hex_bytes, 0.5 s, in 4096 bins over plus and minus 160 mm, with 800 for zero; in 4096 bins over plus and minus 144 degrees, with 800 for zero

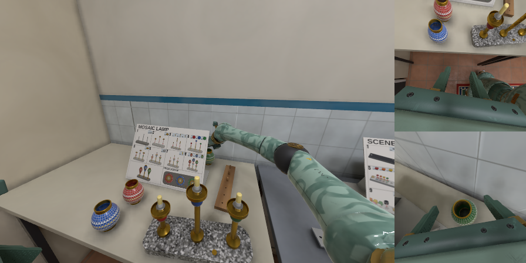R 69 360 722, -28 70 66, 92 -1 40, 107. L -289 301 139, 23 86 45, 89 0 -45, 45. Base. Head -36 20. Camera 482, 0 34 94, 100 0 0

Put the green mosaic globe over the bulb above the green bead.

6097E9A04800800800062800800800800800800976800800800800800
